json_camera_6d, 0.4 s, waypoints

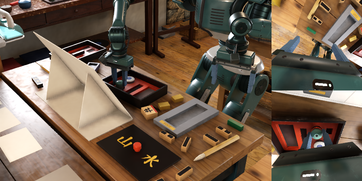R -66 -36 1440, 2 86 51, -87 -24 43, 36. L 319 -21 1150, 2 86 51, -86 -24 45, 110. Base. Camera 745, -2 -86 -51
{"right": {"position": [-0.066, -0.036, 1.440], "rotation": [-0.491, 0.454, -0.743, -0.871, -0.238, 0.430], "gripper": 0.036}, "left": {"position": [0.319, -0.021, 1.150], "rotation": [-0.513, 0.442, -0.736, -0.858, -0.244, 0.451], "gripper": 0.110}, "base": [0.000, 0.000, 0.000]}

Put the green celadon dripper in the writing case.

{"right": {"position": [-0.066, -0.022, 1.448], "rotation": [-0.491, 0.454, -0.743, -0.871, -0.239, 0.430], "gripper": 0.026}, "left": {"position": [0.319, -0.021, 1.150], "rotation": [-0.513, 0.442, -0.736, -0.858, -0.244, 0.451], "gripper": 0.110}, "base": [0.000, 0.000, 0.000]}
